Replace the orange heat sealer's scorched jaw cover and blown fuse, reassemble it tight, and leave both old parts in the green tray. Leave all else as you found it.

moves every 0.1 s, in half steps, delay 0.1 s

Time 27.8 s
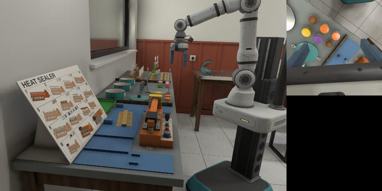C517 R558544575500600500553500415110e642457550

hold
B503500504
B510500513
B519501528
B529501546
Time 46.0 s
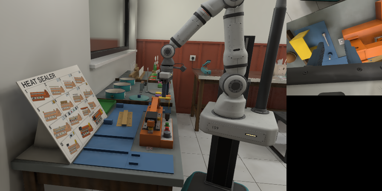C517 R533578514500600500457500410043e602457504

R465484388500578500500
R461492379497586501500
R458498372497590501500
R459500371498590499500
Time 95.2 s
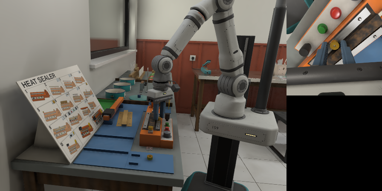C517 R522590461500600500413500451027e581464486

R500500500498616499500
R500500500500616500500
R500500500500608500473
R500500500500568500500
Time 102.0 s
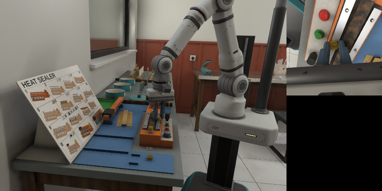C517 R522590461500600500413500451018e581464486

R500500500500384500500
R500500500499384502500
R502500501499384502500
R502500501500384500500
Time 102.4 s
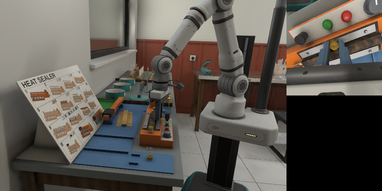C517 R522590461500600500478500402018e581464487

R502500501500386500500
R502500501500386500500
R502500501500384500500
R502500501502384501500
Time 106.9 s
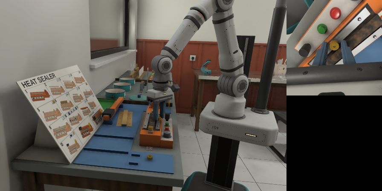C517 R522590461500600500413500451028e581464487

R500498500500608500472
R500498500500568500500
R500500500500518500500
R500500500500458500500
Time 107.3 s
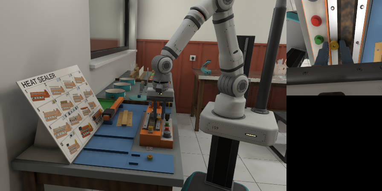C517 R522590461500600500401500510019e581464487

R500500500500412500500
R500500500500390500500
R500500500500384500500
R500500500500384500500
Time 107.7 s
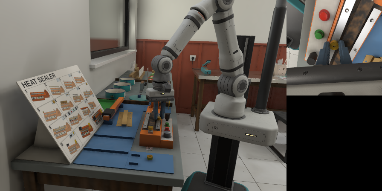C517 R522590461500600500413500451019e581464487

R500500500500384500500
R500500500500384500500
R500500500499384502500
R500500500499384502500
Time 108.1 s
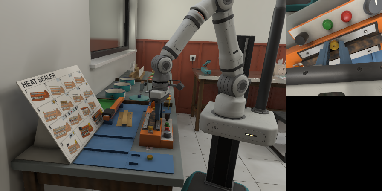C517 R522590461501600500478500402019e581464487

R502500501500386500500
R502500501500386500500
R502500501500384500500
R502500501500384500500
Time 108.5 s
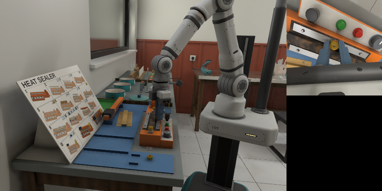C517 R522590461500600500557500418019e581464487

R502500501500384500500
R501500503500384500500
R501502503500384500500
R499502502501384503500
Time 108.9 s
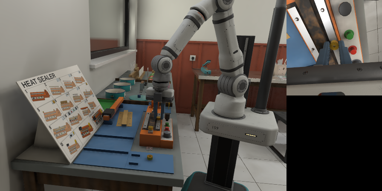C517 R522590461501600499599499488019e581464487

R499502502501384503500
R499502502502384501500
R499502502502384501500
R499502502500384500500
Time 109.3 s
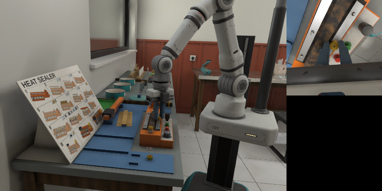C517 R522590461500600500576500565019e581464487

R499502502500384500500
R500502500500384500500
R500502500501392503500
R500502500499432502500
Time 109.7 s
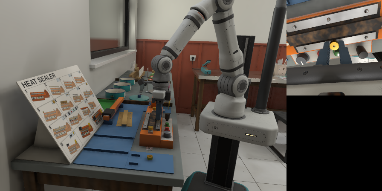C517 R522589461501600500503500600018e581464487

R500502500500472500500
hold
hold
R500502500500502500510
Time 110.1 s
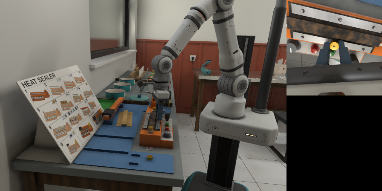C517 R522589461500600500481500598018e581464487

R500502500500510500509
R500502500500548500500
R500500500500590500500
R500498500500612500500
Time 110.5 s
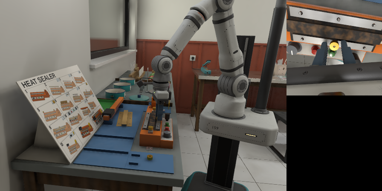C517 R522590461500600500504500600027e581464486

R500498500500614500500
R500500500500614500500
R500500500500616500500
R500500500498616499500
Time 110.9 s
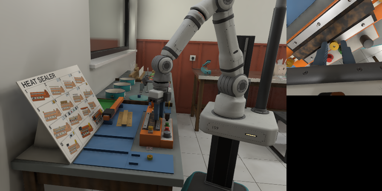C517 R522590461500600500576500565027e581464486

R500500500498616499500
R499500502501616498500
R500500500501616498500
R500500500500616500500
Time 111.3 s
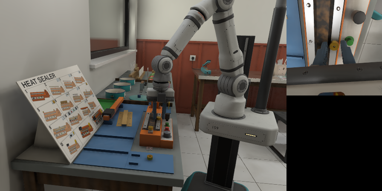C517 R522590461500600500599500487027e581464486

R500500500500616500500
R500498500500616500500
R500500500498616499500
R502500501498614499500
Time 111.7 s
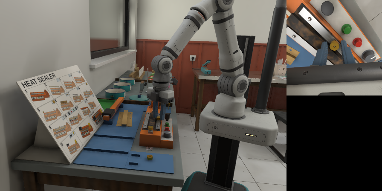C517 R522590461500600500557500418027e581464487

R500500500500614500500
R500500500500616500500
R500500500500616500500
R500500500498616499500
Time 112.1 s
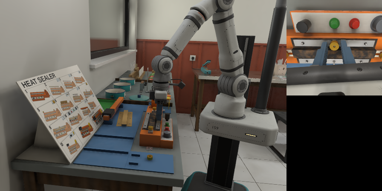C517 R522590461500600500477500403027e581464487

R500498500498616499500
R500500500500616500500
R500500500501616498500
R500500500500614500500
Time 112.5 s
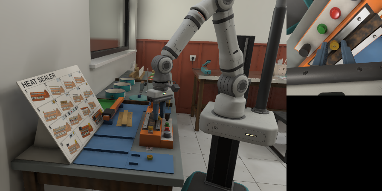C517 R522590461500600500413500452027e581464486

R500500500500608500473
R502498501500568500500
R500500500500518500500
R500500500500458500500
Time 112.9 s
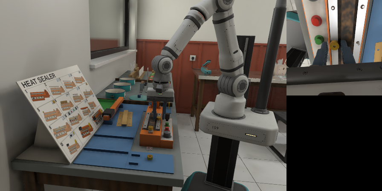C517 R522590461500600500401500510020e581464487

R500500500500412500500
R500500500500390500500
R500500500500386500500
R500500500500384500500
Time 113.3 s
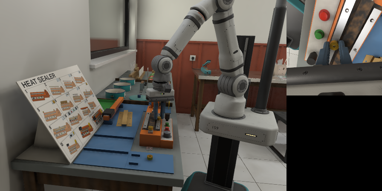C517 R522590461500600500413500451019e581464487

R500500500500384500500
R500500500500384500500
R500500500500384500500
R502500501500384500500
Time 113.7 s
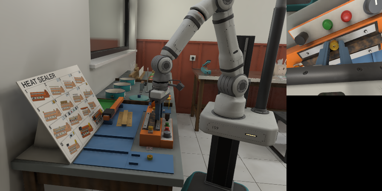C517 R522590461500600500478500402019e581464486

R502500501500384500500
R502500501500384500500
R502500501500384500500
R502500501500384500500
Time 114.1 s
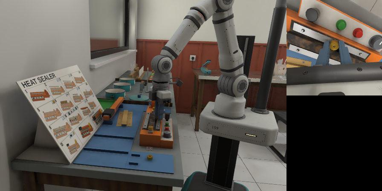C517 R522590461500600500558500418019e581464486

R502500501499384502500
R501500503500384500500
R501500503500386500500
R501500503500386500500
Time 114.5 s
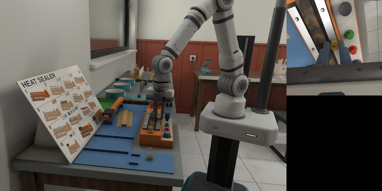C517 R522590461500600500599500488019e581464487

R499500502500384500500
R499500502502384501500
R499502502501384503500
R499502502499384502500
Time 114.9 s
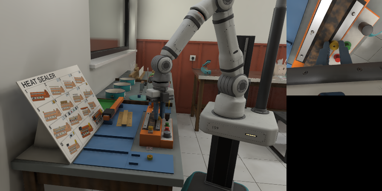C517 R522590461500600500576500565019e581464487

R499502502500384500500
R500502500502384501500
R500500500502392501500
R500498500500430500500
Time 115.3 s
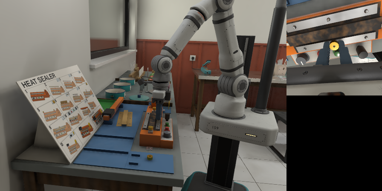C517 R522590461500600500503500600019e581464486

R500496500
hold
R500498500499500502500
hold
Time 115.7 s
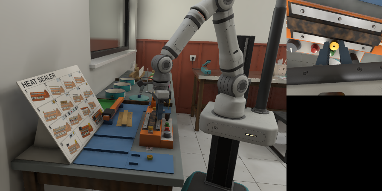C517 R522589461500600500482500598019e582464487

R500498500500500500500
hold
hold
R498480499500502500500
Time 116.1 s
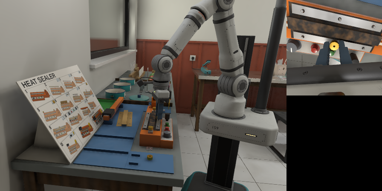C517 R522589461500600500482500598019e582464487

R496462495500510500500
R490468481500532500500
R484486463500556500500
R474498448500578500500
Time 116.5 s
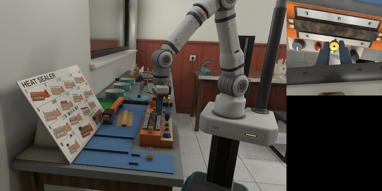C517 R521583459500600500498500600019e583463486

R472500440500592500500
R471500438498600499500
R471500433498604499500
R480500434500604500500
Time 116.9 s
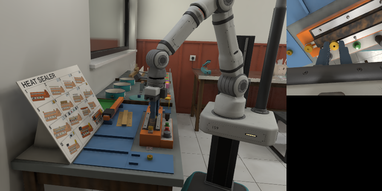C517 R514583446500600500560500580019e577467480

R489502434500604500500
R504502433500604500500
R515504433498604499500
R522514432498604499500
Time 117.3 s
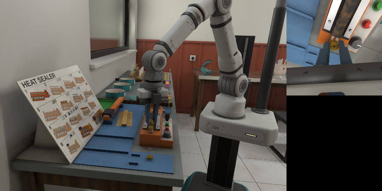C517 R513584432500600500598500517019e575470473

R524528433498604499500
R524540433500602500500
R526548434500602500500
R525548436498600499500
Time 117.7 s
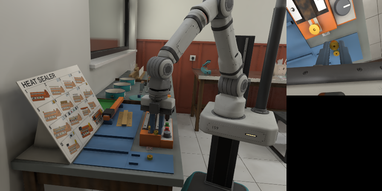C517 R518590418500600500584500446019e573474463

R521546438498594499500
R518542453498574499500
R512536467500550500500
R506528485500524500500
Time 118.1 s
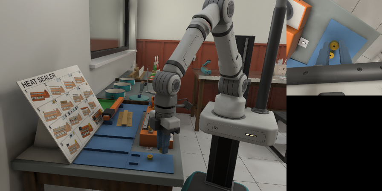C517 R522600406500600500539500408019e571480455

R502522497500508500500
R500514500
hold
hold
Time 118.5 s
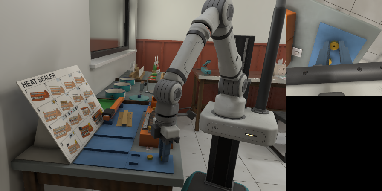C517 R522604405500600500533500406019e570482454

R499500502500500500510
hold
hold
R502500501
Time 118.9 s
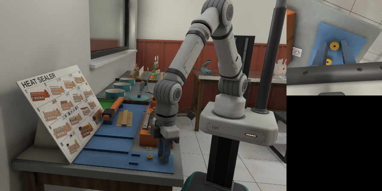C517 R522604405500600500533500406029e570482454

hold
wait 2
R499476502
R501456507500496500503
R506448531499484502500
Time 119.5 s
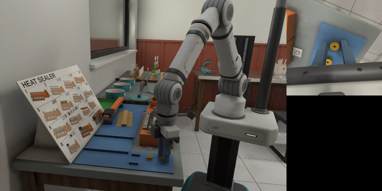C517 R522601405500600500533500406029e572479456

R510456559500470500500
R513458590500456500500
R516464610500446500500
R518472623500440500500
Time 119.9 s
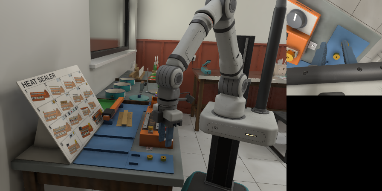C517 R525592420500600500555500417032e578470468

R512482624500436500500
R496486624502434501500
R479486622502434501500
R459488612503438499500
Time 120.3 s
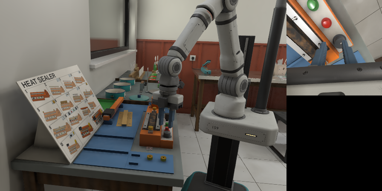C517 R526588445500600499587500450032e583464482

R449490598503444499500
R452492572502456501500
R466494547502470501500
R482496524502484501500
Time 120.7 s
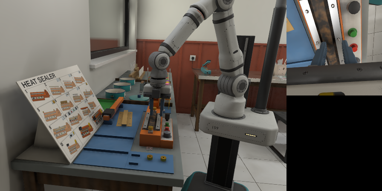C517 R517586463500600499599499484032e581464488

hold
R497500501
hold
hold
hold
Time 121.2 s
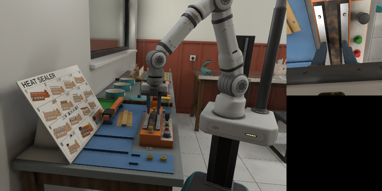C517 R516585465500600500599500489032e580464489

R500514500
R500530500
R500532500
R500520500
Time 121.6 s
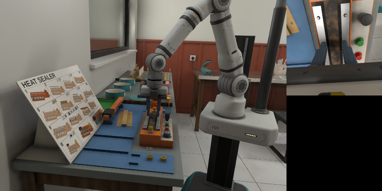C517 R516590465500600500599500489032e578465488

R502510501
hold
hold
R500498500500500500468
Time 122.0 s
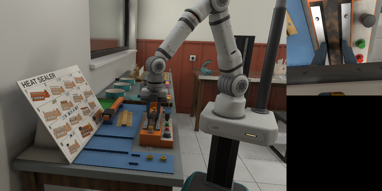C517 R516591465500600500599500489032e577466487

hold
R500500500
hold
hold
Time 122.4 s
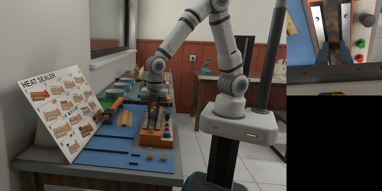C517 R516591465500600500599500489022e577465487

hold
R500486500
R500470500
R498460499
R496462495
R477474480
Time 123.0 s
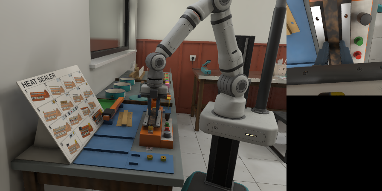C517 R516585465500600500599500489022e581464489

R457488466499500497500
R435498449
R426502440499500497500
R437504448499500497500
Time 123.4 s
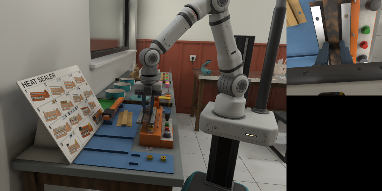C517 R505583457502600500599498489022e571469483

R455506463
R461510468498500499500
R455520463
R434534446499500497500
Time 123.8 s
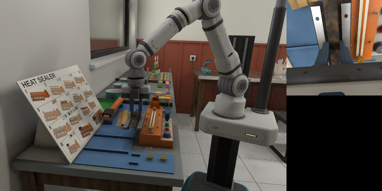C517 R495585449504600500599496488022e562475478

R421544437500500496500
R421544437
R434538446498500496500
R460534466498500496500
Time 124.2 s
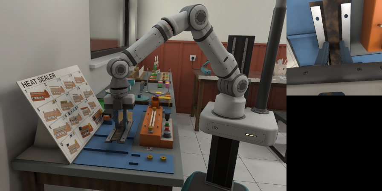C517 R479594437507600500599493488022e548490470

R481532485498500492500
R490512497496500470500
R490490501493500448500
R487484502492500440500
